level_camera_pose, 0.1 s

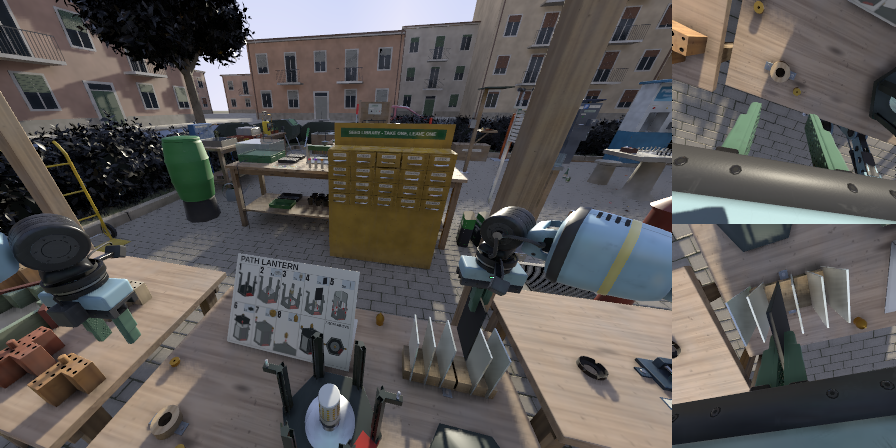R 327 412 373, 1 100 1, -97 1 25, 3. L -415 383 279, 0 100 1, 100 0 -8, 50. Base. Camera 1433, 0 47 88, 100 0 0
R582603343501600501403501525003 L396596320500600501600500492050 B500500500

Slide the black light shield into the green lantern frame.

R575590339502600501404502529000
